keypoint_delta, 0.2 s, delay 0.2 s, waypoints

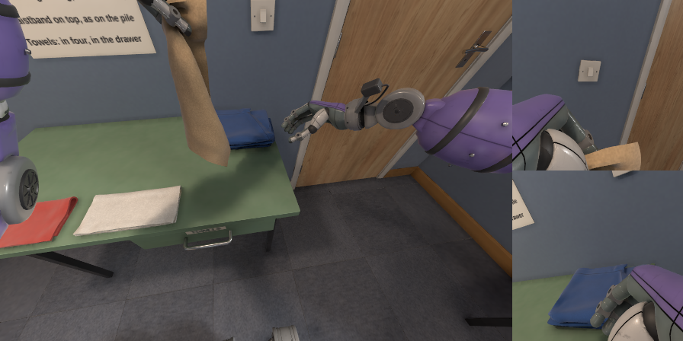R 90 270 374, -78 61 -13, -16 0 99, 42, tips 15 19 124, 21 75 126, 4 75 125, -12 76 122. L -113 48 354, 71 70 4, -3 9 -100, 0, tips 14 -38 125, 20 -52 126, 3 -50 125, -12 -45 121. Base. Head -9 49. Camera 1245, 0 75 66, 100 0 0

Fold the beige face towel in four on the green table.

R487516502467440492465440500t500500500i500499500m500499501r500500500 L502499501497502499497502499t503478492i499514494m500505497r500499500 B500500500 E496500
